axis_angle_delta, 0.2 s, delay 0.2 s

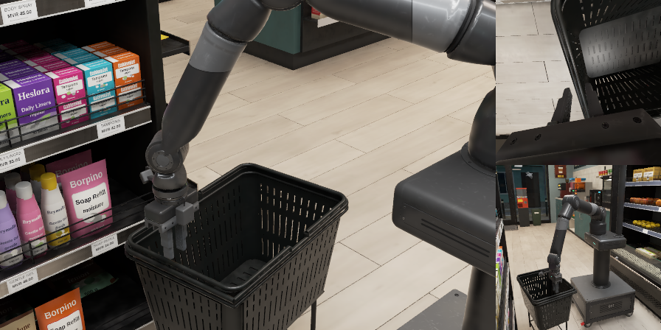R 536 388 560, 0 0 -100, 22 -98 0, 27. Camera -465 1041 1386, 67 -57 -47, -66 -76 -2

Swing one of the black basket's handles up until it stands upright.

position: 0.0 -0.1 -3.3; rotation: -0.36 -0.60 -0.71 0.7
